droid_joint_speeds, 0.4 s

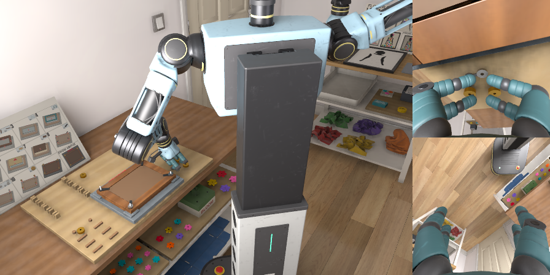R joints 19 115 -13 126 -66 83 118, 340 -369 425, 0 0 -100, 0 100 0, 112, tips 19 -66 131, 19 66 131, -19 66 131, -19 -66 131. L joints -36 32 -3 112 39 -60 -140, 266 264 27, 16 -26 -95, 85 52 0, 14, tips 19 15 109, 19 -15 109, -19 -15 109, -19 15 109. Torso joints 830. Base. Camera -881 272 904, 83 -10 -55, -14 -99 -4

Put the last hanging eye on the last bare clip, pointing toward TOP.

[0.00, 0.00, 0.00, 0.00, 0.00, 0.00, 0.00, 0.00, 0.000, 0.000, 0.000, 0.000, 0.000, 0.000, 0.000, 0.000, 0.000, 0.000, 0.000, 0.000, 0.02, -0.04, 0.00, -0.07, 0.03, 0.02, -0.07, 0.96, 0.000, -0.012, 0.000, 0.000, 0.012, 0.000, 0.000, 0.013, 0.003, 0.000, -0.010, 0.003, 0.000, 0.000, 0.000, 0.000]
